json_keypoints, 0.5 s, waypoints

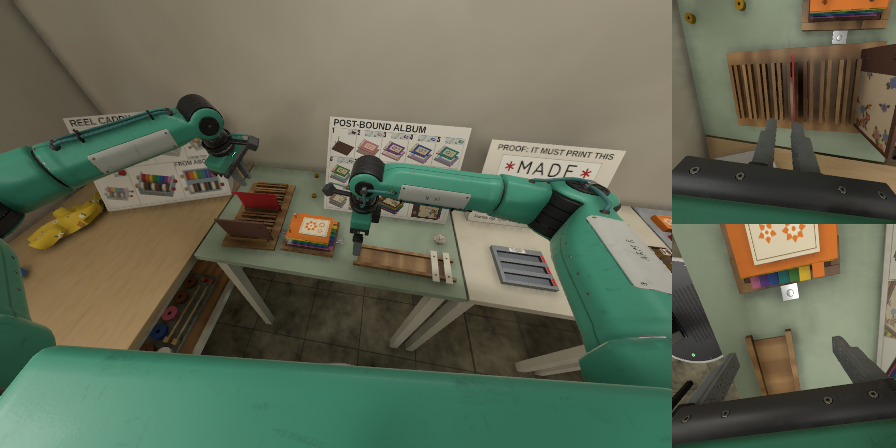R 523 -37 876, 2 0 -100, 99 -12 2, 110. L 642 309 963, 23 -6 -97, -93 27 -24, 18. Camera 132 6 1389, 64 4 -77, 6 -100 0
{"right": {"points": [520.6, -37.3, 995.5, 458.0, -29.2, 874.5, 587.0, -45.3, 876.6]}, "left": {"points": [614.2, 316.6, 1079.9, 624.5, 313.9, 958.9, 659.8, 303.7, 968.0]}}

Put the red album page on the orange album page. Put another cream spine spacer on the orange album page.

{"right": {"points": [475.0, -223.6, 984.1, 412.3, -216.1, 863.1, 541.1, -233.3, 865.1]}, "left": {"points": [611.7, 316.4, 1062.6, 617.4, 331.1, 942.1, 654.4, 329.2, 949.6]}}
